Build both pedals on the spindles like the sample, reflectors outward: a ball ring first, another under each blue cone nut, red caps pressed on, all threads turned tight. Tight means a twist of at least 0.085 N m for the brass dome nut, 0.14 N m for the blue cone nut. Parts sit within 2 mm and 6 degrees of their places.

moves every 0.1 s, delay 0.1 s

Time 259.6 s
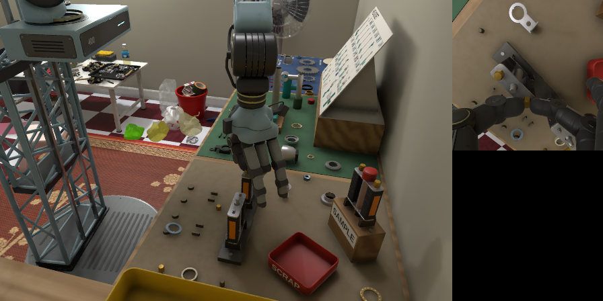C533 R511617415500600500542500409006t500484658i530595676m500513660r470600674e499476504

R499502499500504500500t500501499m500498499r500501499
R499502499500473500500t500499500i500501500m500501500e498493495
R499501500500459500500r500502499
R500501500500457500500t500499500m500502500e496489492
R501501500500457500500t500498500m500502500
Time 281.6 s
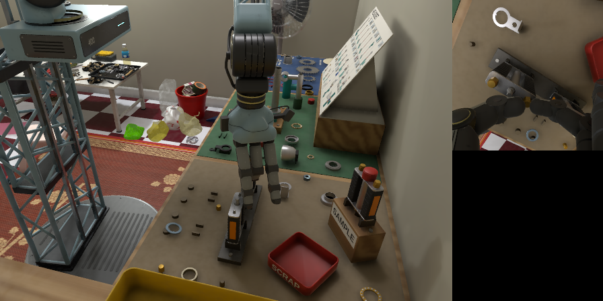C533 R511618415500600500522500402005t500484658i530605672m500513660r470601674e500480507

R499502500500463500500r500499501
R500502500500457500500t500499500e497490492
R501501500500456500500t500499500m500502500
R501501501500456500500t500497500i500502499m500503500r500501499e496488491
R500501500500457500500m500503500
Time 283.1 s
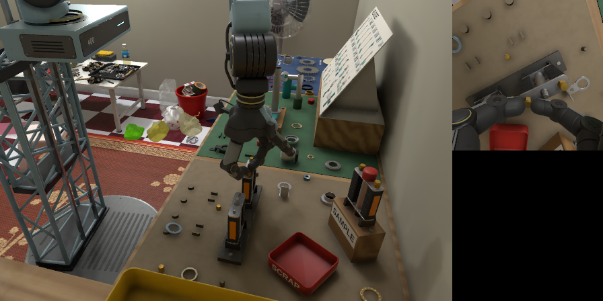C533 R511618415500600500570499572006t500485659i530622659m500514661r470625657e493464491

R500502500t500502497i500496503m500494496r500494505
Rt500504498i500494505m500493497r500492506
Rt500505498i500495504m500493497r500492506
R500501500500507500500i500496503m500492496r500492506
R500501499500524500500t500505497i500496503r500492505
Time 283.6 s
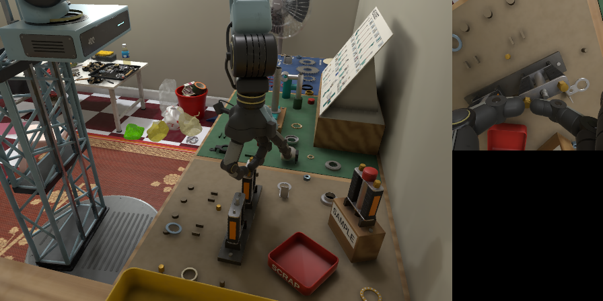C533 R511618415500600500570500571006t500484658i530613667m500513660r470616664e493464491

R500502499500539500500i500497502r500492505e506512515
R500502499500544500500i500498501r500492505
R500502499500544500500r500492505e507514516
R500502499500544500500i500498501r500492505
R500501499500544500500i500495503r500492504e506514513
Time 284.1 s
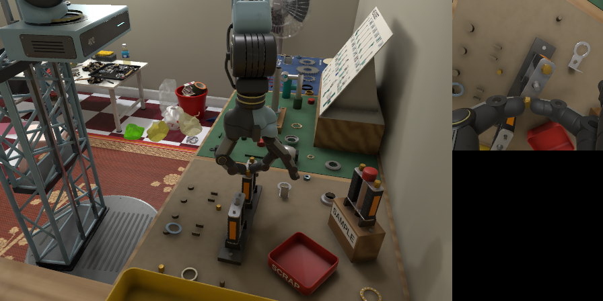C533 R511618415500600500600500509006t500484658i530608670m500513660r470604671e496469497

R500502498500544500500i500495503r500492504
R500501498500543500500
R499501498500543500500i500497502e504511510
R499501499500543500500
R499502499500543500500e504512510
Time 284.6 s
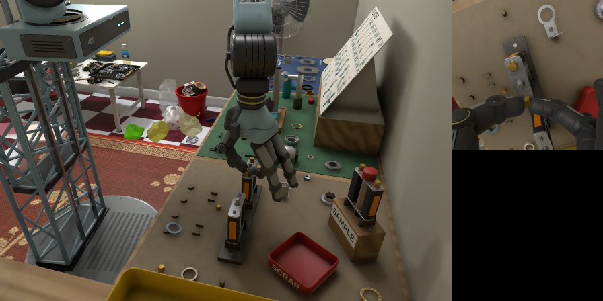C533 R511618414500600500576500435006t500484658i530603673m500513660r470596676e499476503

R499502499500543500500
R500501500500543500500i500501499e503511509
R500501500500527500500t500503499m500496498
R500502500500494500500t500501500i500501500m500499500
R499502500500468500500t500499500m500501500e497491494
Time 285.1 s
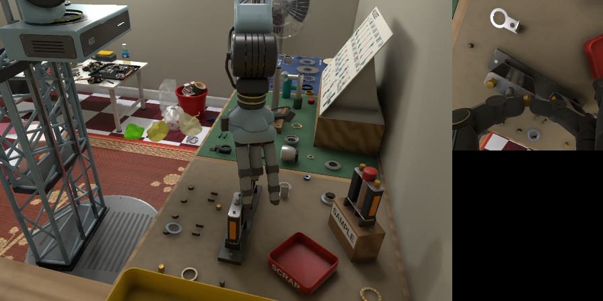C533 R511618414500600500524500403005t500484658i530603673m500513660r470597675e500481507

R500502500500458500500i500499501
R501501501500457500500t500498500m500502500e496488493
R501501501500457500500t500498500m500502500
R500501500500457500500t500497500m500503500e497491492
R500501500500457500500t500499500
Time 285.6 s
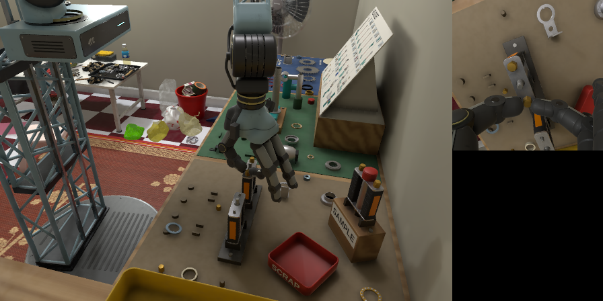C533 R511618415500600500585500447010t500482658i530603674m500515660r470595676e499476503

R500501501500457500500i500506496r500508496
R500501500500457500500i500512492r500517491e495488489
R500501500500457500500r500517490
R500501501500456500500t500503500i500517486m500498500r500522484
R499500500500456500500t500505500m500495500e493486488
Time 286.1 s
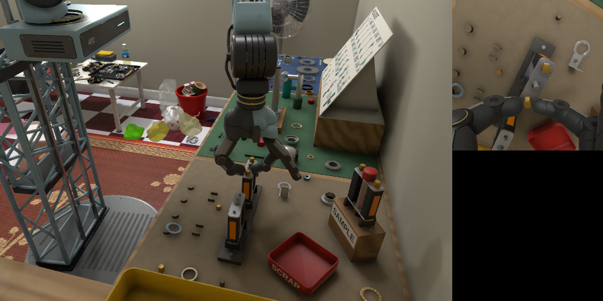C533 R511618415500600500597500523012t500481658i530613667m500517660r470611668e496470497

R499500499500456500500t500505500
R500502501500466500500t500504500i500507494m500499500
R500501500500484500500t500500499m500499499
R500502500500507500500t500501498i500504497m500496497r500498502e503505507
R501502500500528500500t500501498i500498501m500494497r500495504
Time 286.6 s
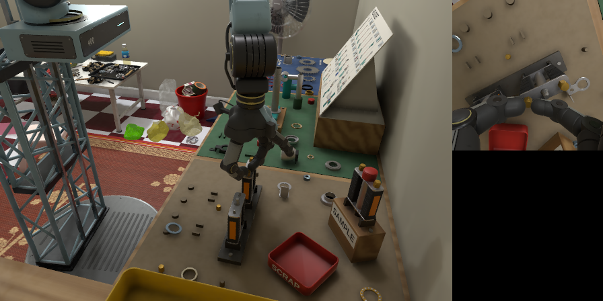C533 R511618415500600501571499570006t500485658i530623659m500514660r470624657e493464491

R500502500500541501500t500502499i500495504r500493506e508515519
R500501499500544500500t500503498i500492506r500492506e509518522
R500501500500544500500t500504498i500492506m500494498r500492506
R500501500500543500500i500492506r500492506e505513515
R500501499500543500500t500505498i500492505m500493497r500492505
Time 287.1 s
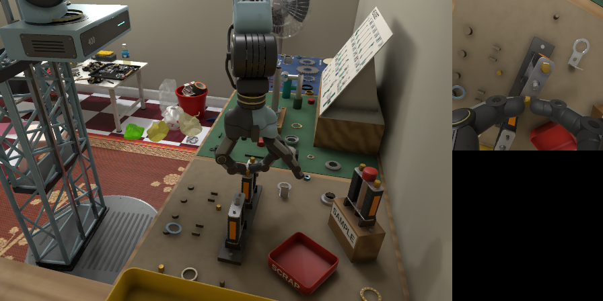C533 R511618415500600500600500504005t500484658i530614665m500513659r470614665e497472499

R500501499500543500500i500492505r500492505e504512512
R500502499500543500500i500492505r500492505
R500502499500543500500t500505497i500492505r500492505e504511510
R500502499500543500500i500492505r500492504
R500502500500543500500i500494503r500492504e503510509
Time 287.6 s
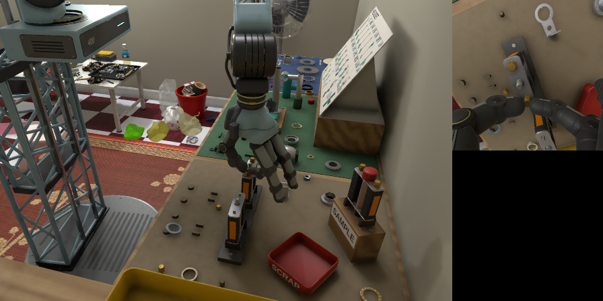C533 R511618414500600500573500432005t500484658i530603673m500513660r470602672e499478505

R500502500500542500500
R500502500500530500500
R500502499500513500500i500497501r500497501
R500501499500503500500
hold
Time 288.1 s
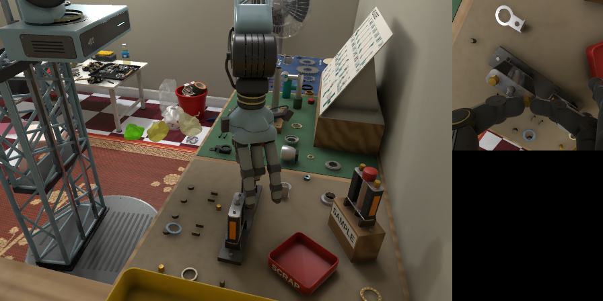C533 R511618414500600500530500405006t500484658i530596676m500513660r470595676e500482508

hold
R500502500500498500500t500505497m500494497e500501502
R500502500500496500500t500502499m500497499e500501501
R500501500500495500500t500499500m500500501e500499500
R500501499500492500500m500501500e499496499
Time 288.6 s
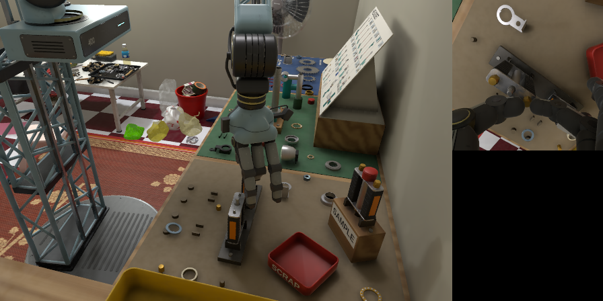C533 R511618414500600500534500406006t500484658i530595676m500513660r470594676e500482508

R500502500500479500500t500499500e499496497
R500502500500465500500t500498500m500502500
R500502500500458500500t500497500i500502499m500503500r500502499e497489492
R500502500500457500500t500497500m500503500
R500502501500457500500i500504498r500504498e496489492
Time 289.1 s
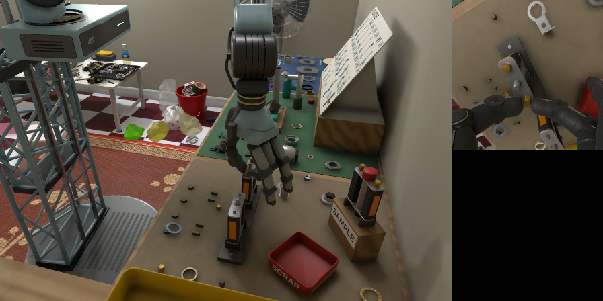C533 R511618414500600500576500435011t500481658i530596676m500515660r470595676e500479505

R500501501500457500500i500515492r500516492
R499502500500457500500t500501500i500520488r500520489e490474477
R500502500500456500500t500501500i500519488r500516490e482459458
R500501499500455500500t500504500i500516488m500497500r500517488e478457452
R501500500500454500500t500505500m500495500
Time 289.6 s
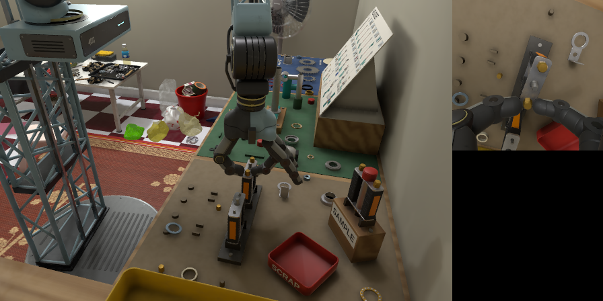C533 R511619415500600500600500502013t500480658i530615665m500517660r470613666e495468494

R501501502500461500500t500505500m500495500
R500501501500478500500t500499500m500499500
R499501500500494500500t500504497i500499501m500492495r500498501
R500502500500502500500t500510493i500495504m500482488r500493506
R500502500500510500500t500517489i500492506m500474482r500492506
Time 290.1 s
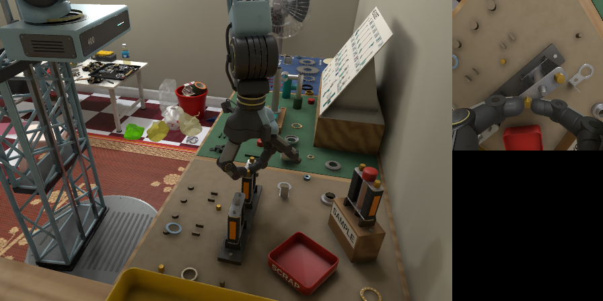C533 R511619415500600500585500552007t500483658i530624658m500513659r470623658e490459483

R500502500500525500500t500514492i500493506m500479487r500492506e505508513
R500501500500537500500t500511494i500492506m500483490r500492506
R500501500500542500500t500509495i500492506m500485492r500492505e509513519
R500502499500543500500t500511494i500492506m500483491r500492505
R500502499500543500500t500512492i500492505m500480488r500492505e508513516
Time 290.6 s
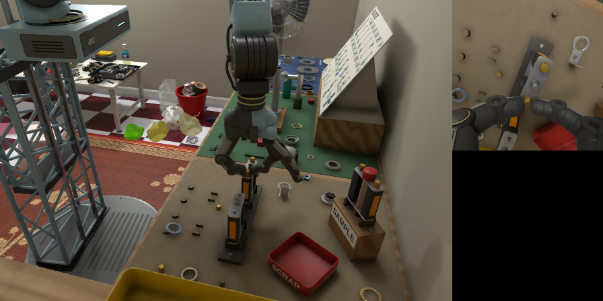C533 R511618415500600500600500500006t500484658i530612667m500513659r470610667e492463489

R500502500500543500500t500514491i500493504m500478486r500492505
R500502501500543500500t500516490i500497502m500476485r500492504e506513515
R500503501500543500500i500496502m500475484r500492504
R500502501500543500500t500516489i500496502r500493504e506513514
R501503500500537499500i500498501r500495503
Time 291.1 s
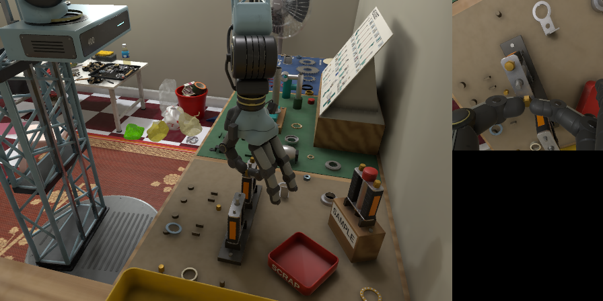C533 R511618414500600500576500435005t500484658i530605672m500513659r470600673e496470496

R501503500500521499500i500497501
hold
hold
R501503500500498500500t500514491i500497501m500479486
R501503500500496500500t500506497i500499500m500490495
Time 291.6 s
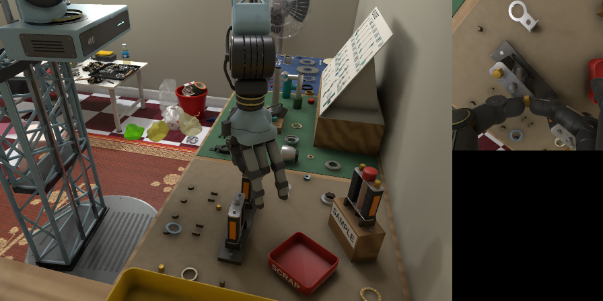C533 R511618414501600500549500413005t500484658i530599674m500513660r470595676e497472499

R502503500500495500500t500499500i500501500m500499500e500502502
R502503501500492500500m500501500
R501503501500479500500t500499500
R501502501500465500500t500499500m500502500e496490491
R500502501500457501500t500497500m500502500
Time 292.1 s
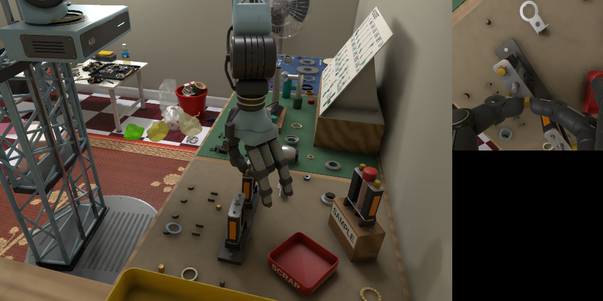C533 R511619415501600500568499427008t500483658i530600674m500514660r470595676e497471498

R501501501500455501500t500497500m500502500
R501501501500454500500t500497500m500502500e493486487
R500501500500454500500t500499500i500503498r500504498
R500501501500455500500t500503500i500525482m500498500r500530481
R500500500500454500500t500506500m500495500e491485483
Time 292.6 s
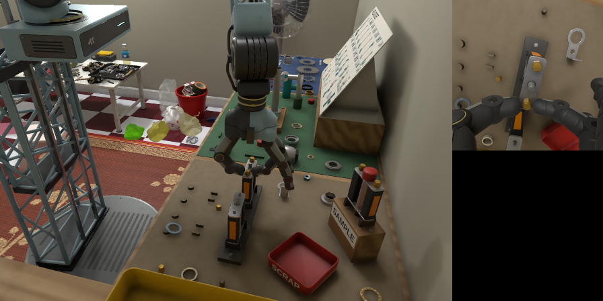C533 R512619415500600500600500502014t500480658i530601673m500517660r470597675e494465491

R499500501500455500500i500519486
R500501501500469500500t500499500m500499500
R500501500500487500500t500504497i500500501m500492495r500499500
R501501500500499500500t500510493i500493506m500483489r500494505
R500501501500504500500t500516490m500475483r500493506
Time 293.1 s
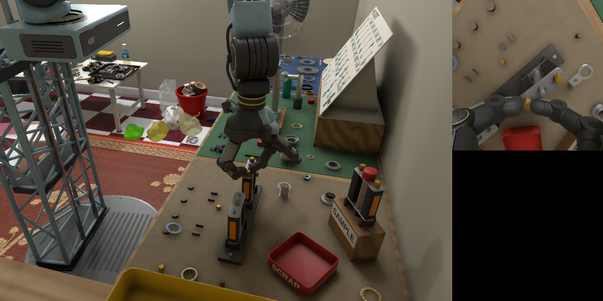C533 R512619415500600500585500553006t500483657i530624657m500513659r470623659e490459483

R500501500500517500500i500490508r500492506e504506510
R500501500500532500500t500517490i500494504m500475484r500492506
R501501500500541500500i500496503r500492506e508512519
R500502500500543500500r500492505
R500503499500544500500i500501499m500474482r500492505e508514517
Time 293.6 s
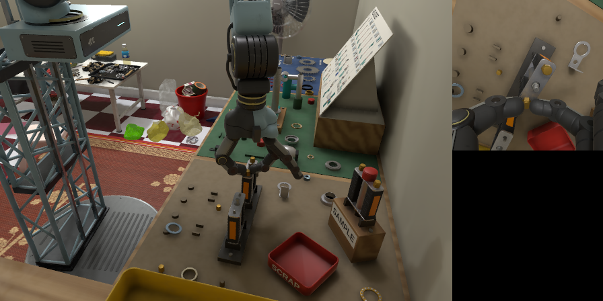C533 R512618415500600500599500516006t500483658i530608670m500513660r470612667e492463488

R500503500500544500500r500492505
R500503500500543500500r500492505e507514516
R500503499500543500500i500496502m500475483r500492504
R500503500500544500500i500495503r500495502e506513514
R499503499500543500500i500494503r500497501
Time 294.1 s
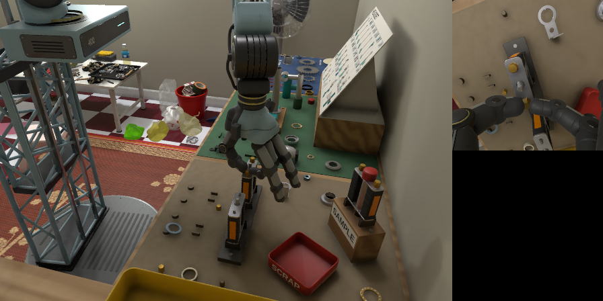C533 R512618415500600500576500435006t500484658i530606671m500513660r470599675e496469496

R499503499500530500500i500495503m500474482r500497501
hold
Ri500496502
hold
Rt500515491i500499500m500478485
R499503500500499500500t500506497i500502499m500490495
R499503500500497500500t500499500m500499500e501501501
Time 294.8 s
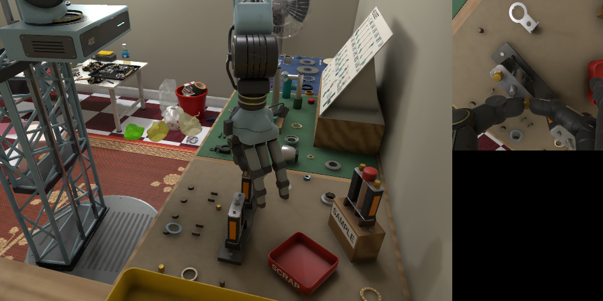C533 R512618415500600500550500413006t500484658i530598675m500513660r470595676e497473500

R499503500500495500500m500501500e501502500
R500503500500494500500t500499500
R500503500500482500500t500498500m500502500
R500502500500467500500t500497500m500503500e496490490
R499502500500458500500t500496500m500503500
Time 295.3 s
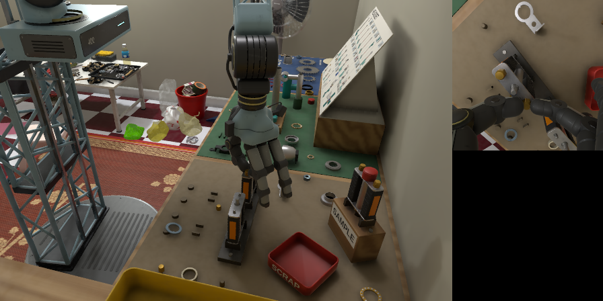C533 R512619415500600500562500421008t500482658i530601674m500514660r470595676e497472499

R499501500500456500500e493487486
R500501500500455500500t500499500i500506497r500507497
R500501501500455500500t500501500i500514491r500518490e493486486
R500500500500455500500t500502500i500523483m500499500r500528481
R500501500500455500500t500506500i500518486m500496500e492486484
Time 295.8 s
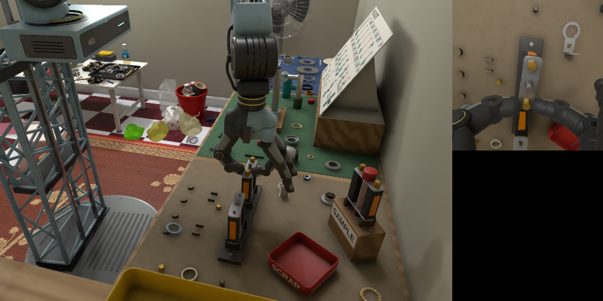C533 R512619415500600500599500490014t500479658i530606671m500517660r470602673e494465491

R499501500500455500500m500495500
R499501501500465500500m500495500r500505496
R500501501500483500500t500501499i500501499m500496498r500501500
Rt500507495i500495504m500486491r500497503
R501501500500502500500t500514491i500493506m500477484r500493506
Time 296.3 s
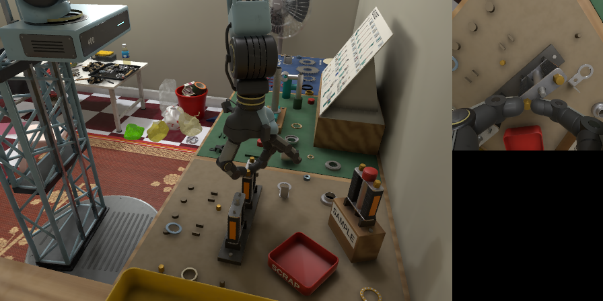C533 R511619415500600500585500552008t500483658i530624657m500514661r470625657e490459483

R500501499500512500500t500516490i500492506m500476483r500493506e503505509
R500501499500528500500t500517489i500492506m500475483r500492506
R500501500500539500500i500492506m500474483r500492506
R500501499500543500500i500492505r500492506e509513518
R500502499500544500500i500492505r500492505
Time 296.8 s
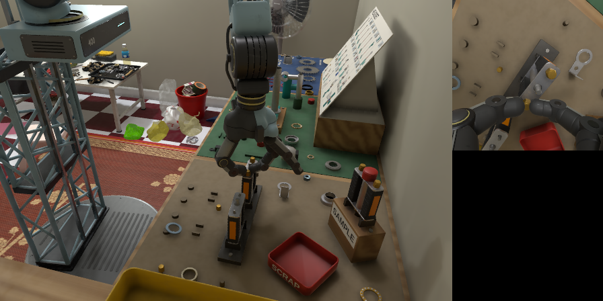C533 R511619416500600500598500521006t500484658i530613666m500513659r470615665e492462488

R500502500500543500500i500492505r500492505
R500502499500543500500i500492505r500492505e507514515
R500502499501543500500i500492505r500492505
R499503499500543500500i500492504r500493504e506514514
R498503499500543500500
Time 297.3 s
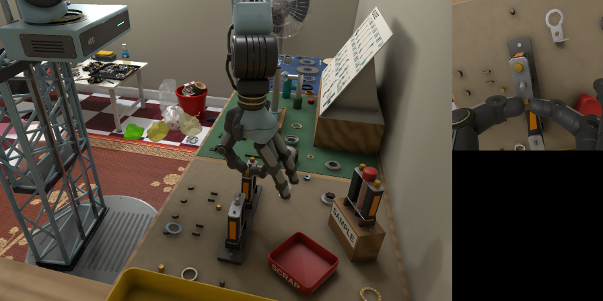C533 R512618415500600500583500445005t500484658i530601673m500513660r470603673e496469496

R498503499500534500500
R499503500500518500500i500497501r500498500
hold
Rr500498501
Rr500497501
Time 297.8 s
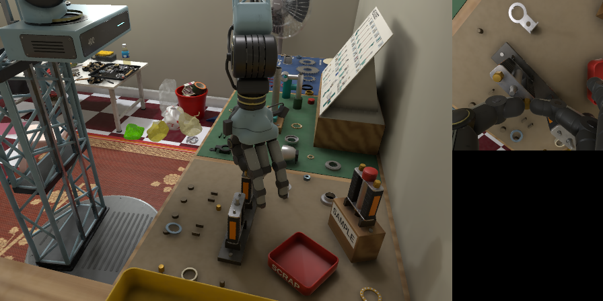C533 R512618415500600500549500413006t500484658i530595676m500513660r470597675e497473500

Rt500509495m500486492r500499501
Rt500501500m500499500r500501500
Rt500499500m500501500r500502499
hold
Rt500498500m500501500
Rt500498500m500501500
Rt500495500m500504500
R500501500t500495500m500504500
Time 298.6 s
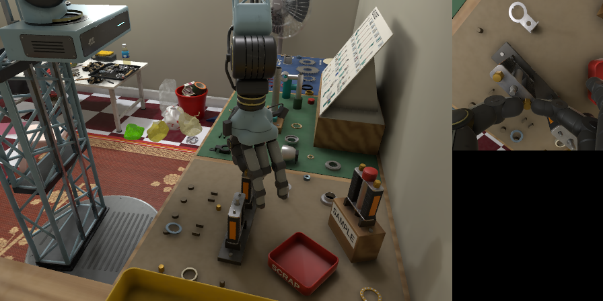C533 R511619415500600500549500413010t500482658i530594676m500515660r470597675e497473500

R499494500500498500500t500497500m500504500e499498504
R499484500500496500500i500510495m500502500r500509495
R496478500500486500500i500517491m500502500r500516490
R493477500500471500500i500517491m500501500r500516490
R490483500500461501500i500516490r500515490e486473492
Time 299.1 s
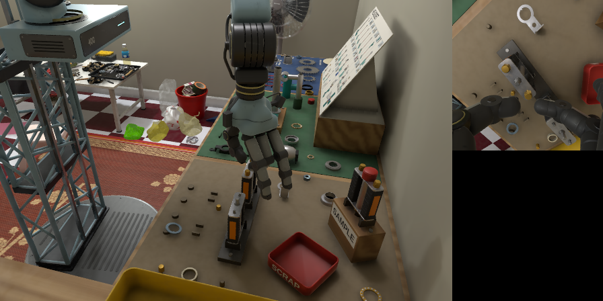C533 R510612415501600500562499421018t500478658i530606671m500519660r470607669e495468501

R489492500500458501500i500514489r500510493e488479489
R489499500500458501500i500511491r500508494e490482486
R489501500501457500500i500508494r500507495e489482483
R489500500500457500500e488482482
R489501500500457500500r500503498e487482482
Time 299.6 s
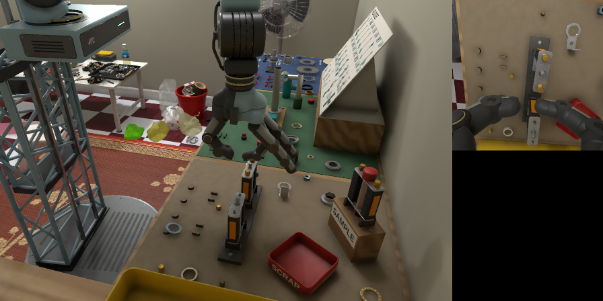C533 R505608415500600500599500487018t500478658i530624658m500520660r470623658e489457494

R489501501500458500500e487482481
R489501500500457501500e486483480
R489500500500456501500e485482479
R489502500500456500500e485483478
R488504500500456500500e485485476
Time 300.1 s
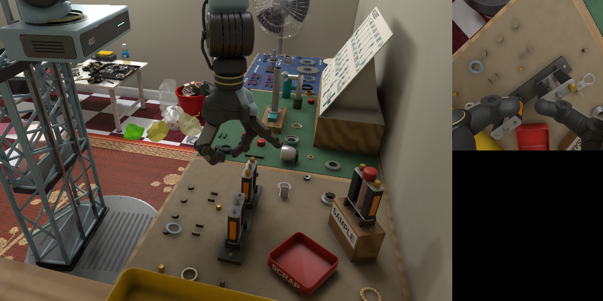C533 R500608415500600500583500556018t500478658i530625657m500520660r470624658e482448483

R489511500500457500500e487491473
R490528500500460500500e494504464
R492546500500467500500e502518457
R495556500500481500500e510530457
R498554500e511533462
